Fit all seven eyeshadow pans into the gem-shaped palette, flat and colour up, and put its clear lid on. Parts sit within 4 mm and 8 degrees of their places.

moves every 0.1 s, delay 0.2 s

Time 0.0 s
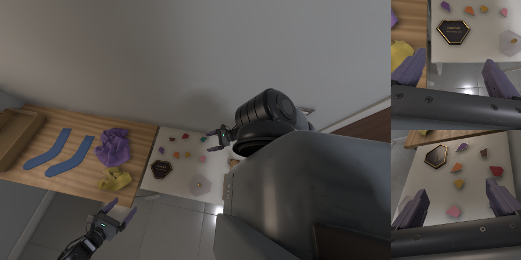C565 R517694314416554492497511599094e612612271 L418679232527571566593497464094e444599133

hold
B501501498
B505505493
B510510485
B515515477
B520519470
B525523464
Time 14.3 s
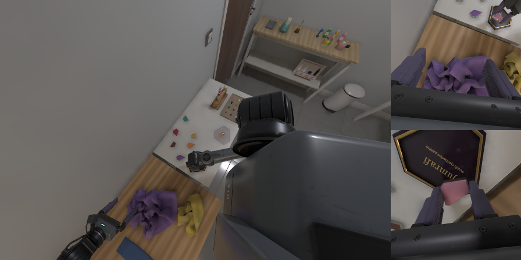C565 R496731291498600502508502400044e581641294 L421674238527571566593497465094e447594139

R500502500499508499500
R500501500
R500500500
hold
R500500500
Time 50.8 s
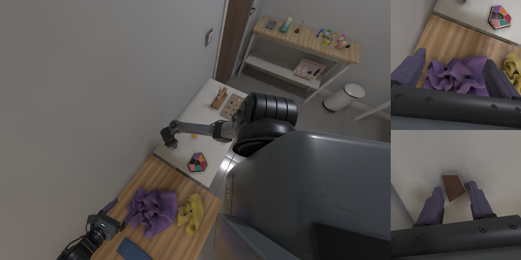C565 R458737330500600500586500449032e536646319 L421674238527571566593497464094e447594139

hold
R500500500500500500494
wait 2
R502490498
R506479495
R519475483
R533476471
R543483463
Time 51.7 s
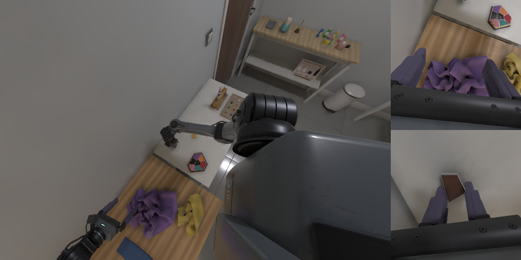C565 R462729327500600500586500449031e542648314 L421674238527570566593497464094e447594139

R545491461
R545499461
R544505462
R538511467
R529515474
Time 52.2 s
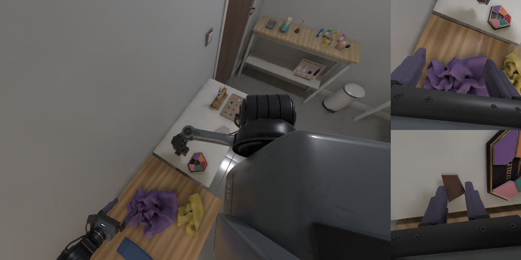C565 R484724308500600501586500449031e567646307 L421674238527571566593497464094e447594139

R517515484
R508512493
R503507498
hold
hold
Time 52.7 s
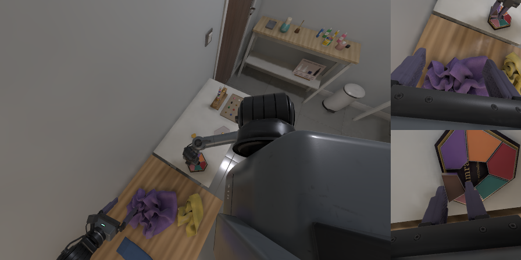C565 R495732298500600500586500449031e573641316 L421674238527571566593497464094e447594139

hold
R499501500
R499502500500499500500
R500503500
R500504500500499500500
R501504499
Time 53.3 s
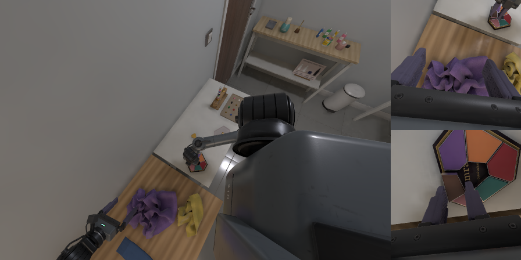C565 R495732298500600500587500450031e573641316 L421674238527571566593497465094e447594139

R503502498
R504502498
R502502499
R500502500
R499502500
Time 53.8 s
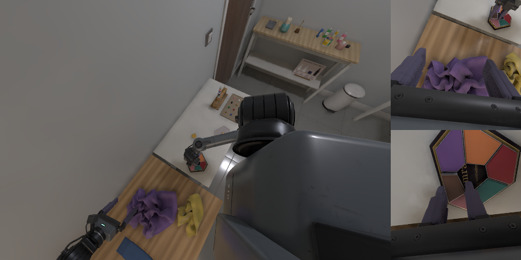C565 R496734298500600500587500450031e573641318 L421674238527571566593497464094e447594139

R499501500
hold
hold
R500500500500500500510
R500500500500500500504
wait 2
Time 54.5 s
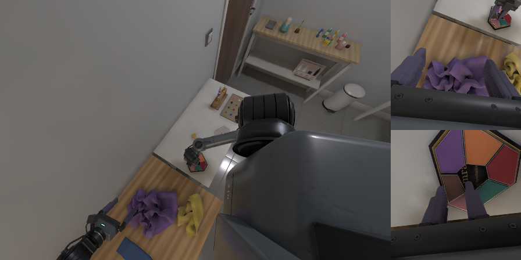C565 R496734298500600500587500450031e572641318 L421674238527571566593497464094e447594139

hold
hold
R500497502
R500488505500501500500
R501481516500503500515
R502481536500508500500
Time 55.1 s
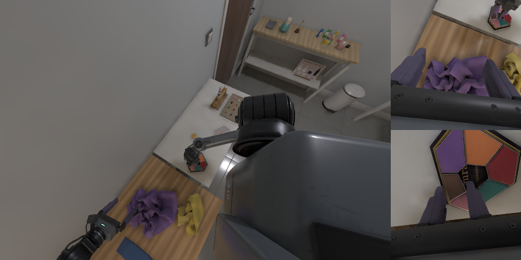C565 R496731300500600500586500449035e573641316 L421674238527571566593497464094e447594139

R504485554500513500500
R506491561500516500500
R506497561500516500500e489507489
R505502562500516500500e483506499
R504506558501517499500
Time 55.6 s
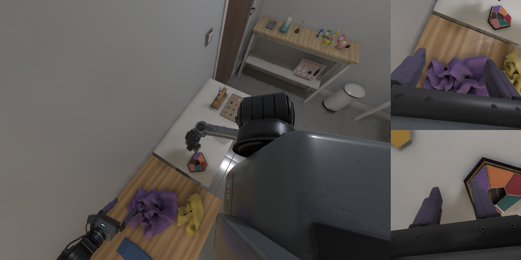C565 R498726330500600499570500429050e574643307 L421674238527571566593497465094e447594139

R503509550501516499500
R502512538500513500500
R501512522500509500500
R501509510501505500500
R501505502
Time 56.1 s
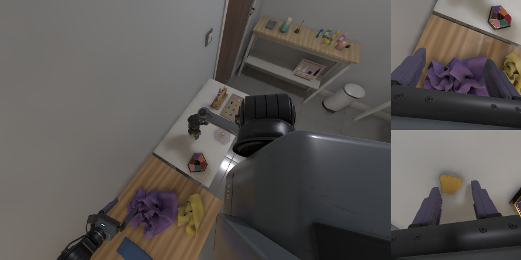C565 R499731350500600499552499415050e566645313 L421675238527570566593497465094e447594139

hold
R500500500
hold
R500502500
R500505500
R500508500
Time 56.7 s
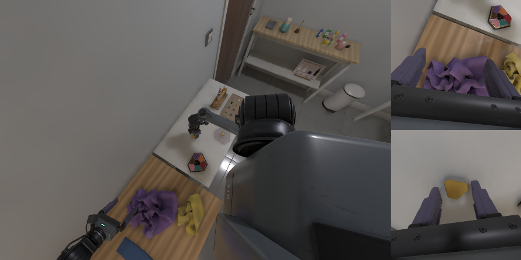C565 R500733351500600500551500414050e567644314 L421675238527571566593497464094e447594139

R500509500
R500507500
R500505500
R500503500
hold
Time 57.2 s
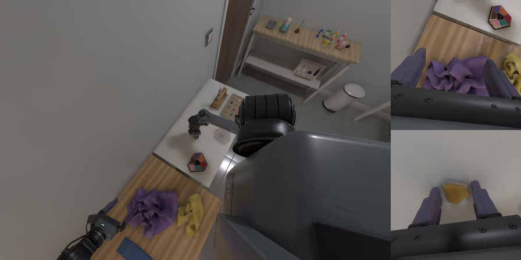C565 R500736351500600500551500414050e567644316 L421675238527571566593497464094e447594139

hold
R500500500500500500483
hold
hold
hold
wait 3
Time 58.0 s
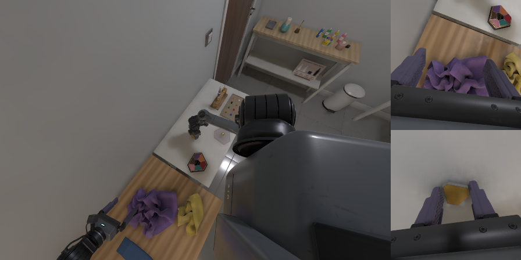C565 R499737351500600500551500414039e567644316 L421675238527571566593497464094e447594139

R500500500500500500494
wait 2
R500495499
R500490498500499500500
R501484494500491500500
R501481489500481500500
R501482483500472500500
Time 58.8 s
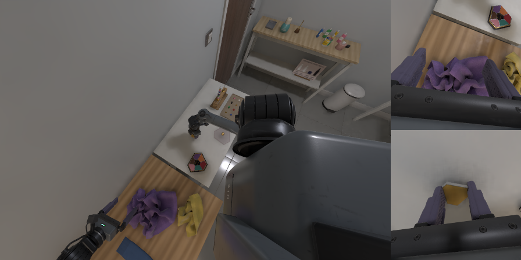C565 R500732350500600500556500417039e568644315 L421675238527571566593497464094e447594139

R501486478500466500500e510494508
R501490476500464500500
R501493474499464500500
R502494474499464500500
R502496474500464500500
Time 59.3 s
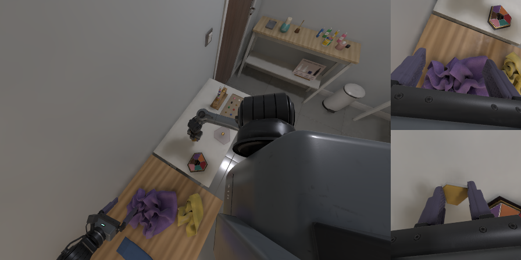C565 R500725338500600500594500466039e574639321 L421674238527571566593497464094e447594139

R501497473500464500500e504491515
R501498473500464500500e501492514
R501499473500464500500
R502500473500464500500
R501501474499464500500
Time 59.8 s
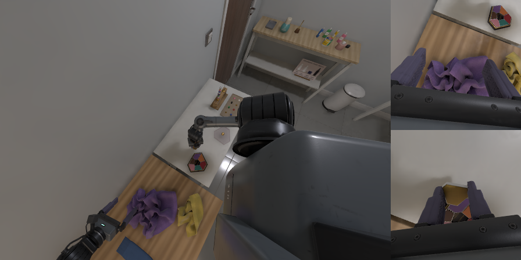C565 R501724321500600501591500541039e576634330 L421674238527571566593497464094e447594139

R501502474499464500500
R501504474500464500500e489497512
R501505474500464500500
R502507474500465500500
R501509476500465500500
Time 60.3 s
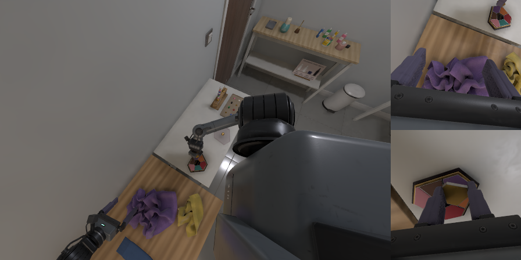C565 R502726306500600500543500590039e570631339 L421675238527571566593497465094e447594139

R501511481500466500500
R501512487499469500500
R501510493499477499500e489501504
R500507497500486500500
R500503499500493500500
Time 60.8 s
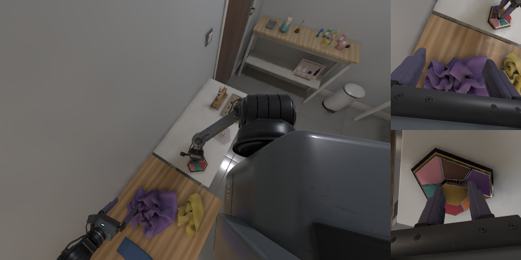C565 R503731298500600500490500600039e561631344 L421674238527571566593497464094e447594139

hold
hold
hold
R500501499
R499501499500501500500
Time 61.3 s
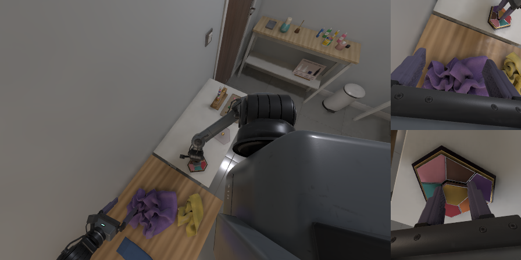C565 R503732298500600500486500599039e560631344 L421674238527571566593497464094e447594139

R499502499
R499503500500501500500
R500504500
R500505500
R500505500
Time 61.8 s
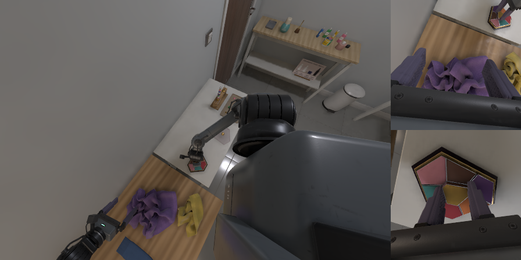C565 R502733298500600500488500599039e560632343 L421674238527571566593497465094e447594139

hold
hold
R500500500500500500510
R500500500500500500504
hold
hold
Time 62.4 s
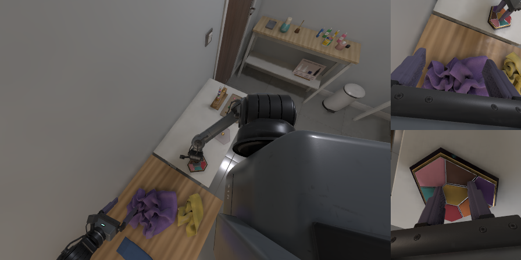C565 R502734298500600500488500599039e559632343 L421674238527571566593497464094e447594139

R501499500
R501493500
R503487503500503501500
R511484513500512504500
R520484522500522507500
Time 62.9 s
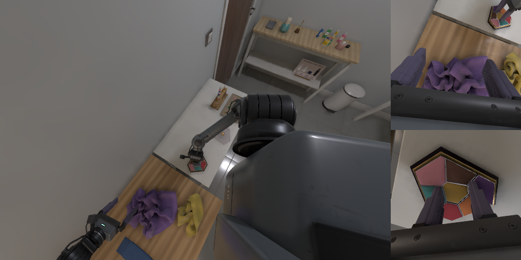C565 R503732298500600500488500599043e561630345 L421674238527571566593497464094e447594139

R526487528501529509500e534464520
R525490530502534510500
R526493530504535510500
R526494531505535510500
R528496532506535509500
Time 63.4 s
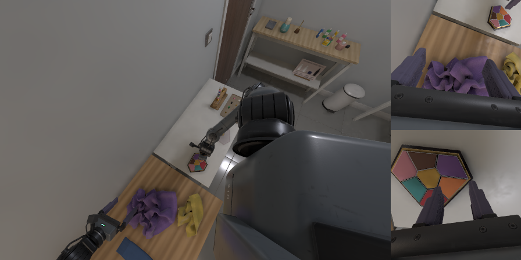C565 R516725313485599508544500590043e577613354 L421675238527570566593497465094e447594139

R529497533508536508500
R529497533509536507500e523497486
R531498532510535506500
R532499533511535504500
R532500533511536503500
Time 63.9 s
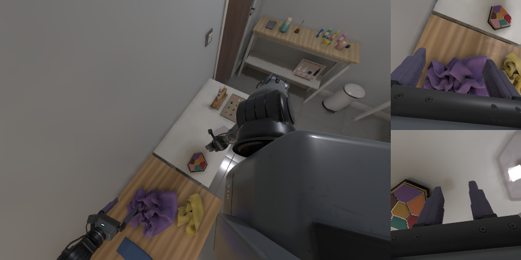C565 R532723331484593533591500542043e589607351 L421675238527571566593497464094e447594139

R533500532511536501500
R533501530511535499500
R530502526511534498500
R524502521510531498500
R517503514507523498500
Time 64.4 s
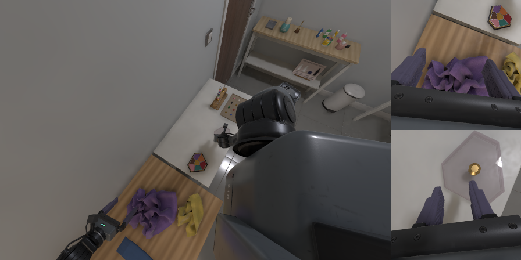C565 R548722347509585552599500483043e596612340 L421674238527570566593497464094e447594139

R510504507504514498500
R504503503
R501501501500502499500
hold
hold
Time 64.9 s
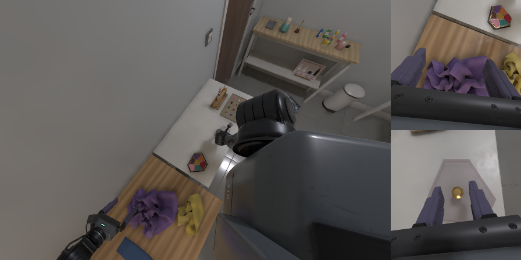C565 R554724353527580554589500454043e596616334 L421674238527571566593497465094e447594139

R500506501500499500500
R501513502500498500500
R502515503
R502514503500500500473
R501511503
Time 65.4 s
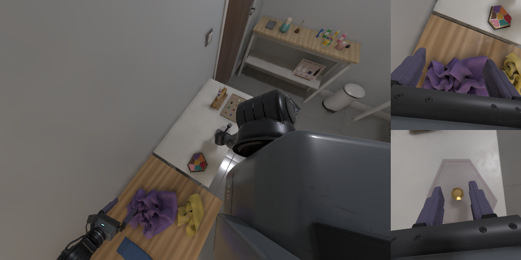C565 R555727353527580554589500455043e596619332 L421674238527571566593497465094e447594139

R501508502
hold
hold
hold
hold
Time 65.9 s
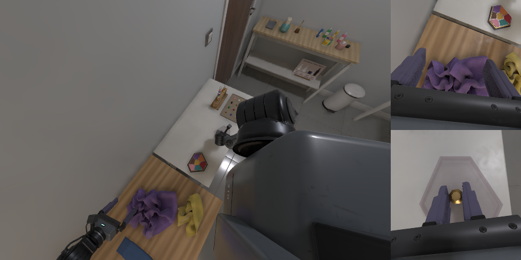C565 R555732355527580554589500455023e595621330 L421674238527571566593497464094e447594139

hold
R500493500500500500490
R498486499500498500500
R491479493500490500500e494486525
R482476486500480500500e481486538
R476480480500470500500e475495533
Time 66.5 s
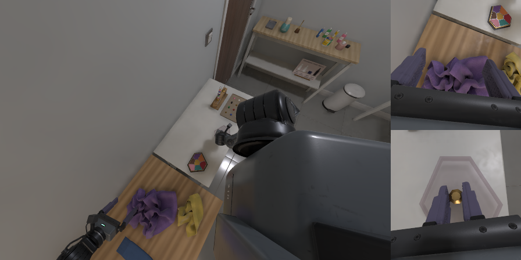C565 R554726353524580556592500461023e595617335 L421674238527570566593497465094e447594139

R472486476500463500500e477504519
R471490472501461500500e483506509
R469493472501460500500e490503505
R468495471500460500500
R469497469500460500500
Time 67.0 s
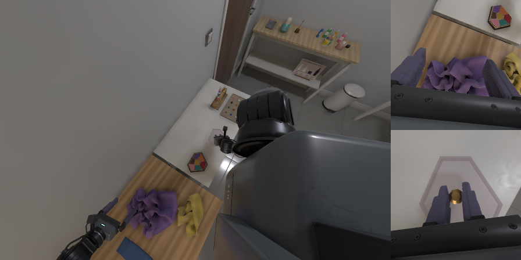C565 R537718338479579557594500534023e585616346 L421674238527571566593497465094e447594139

R469498468500460500500
R469499466499460500500
R469501466499460500500
R471503466499460500500
R472504465499460500500
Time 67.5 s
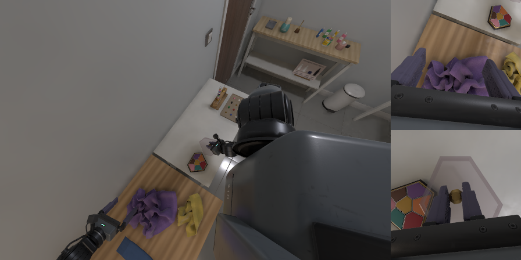C565 R520717320446579527544499590023e579614352 L421674238527571566593497464094e447594139

R473505465499460500500
R475507465499459499500
R477510467499460499500e470495516
R481513473500462499500
R486514479500465499500
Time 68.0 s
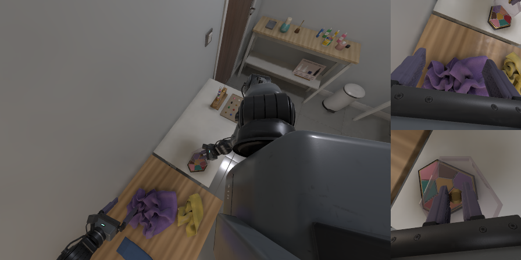C565 R507721303441579487477500597023e566611361 L421675238527571566593497465094e447594139

R494512487499474499500
R498510495499484499500
R500506499500493499500
R500501499500498500500
hold
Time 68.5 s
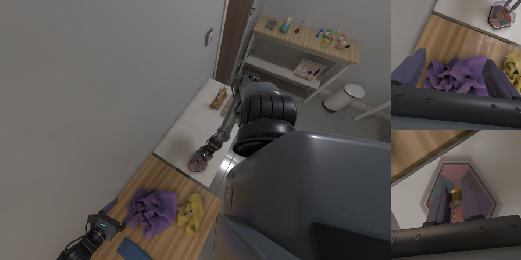C565 R504726296452580464440500580023e559611363 L421674238527571566593497464094e447594139

hold
hold
R500502500
R500504500
R500505499
R500505500
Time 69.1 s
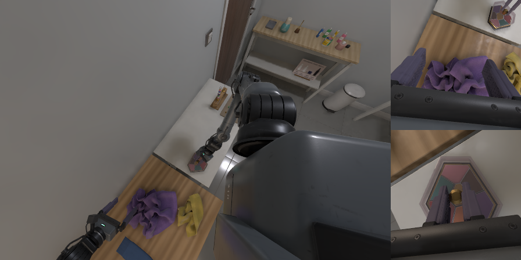C565 R504727296451579464440500580023e559611363 L421674238527571566593497464094e447594139

R500505500
R500505500
R500505500
R500504500
hold
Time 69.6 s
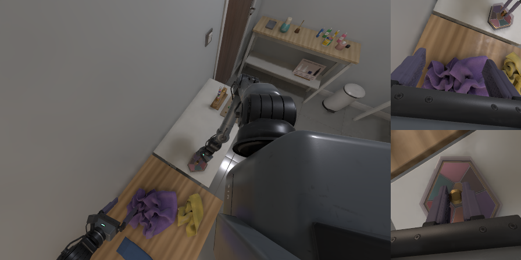C565 R504730296451579464440500580023e558613361 L421674238527571566593497464094e447594139

hold
R500501500500500500510
R500501500500500500505
hold
hold
hold
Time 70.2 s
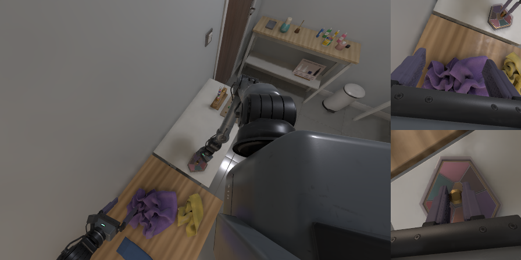C565 R504730296451579463440500580033e558614361 L421674238527571566593497464094e447594139

hold
R501497501
R506485504
R511470508501500500532
R516455512
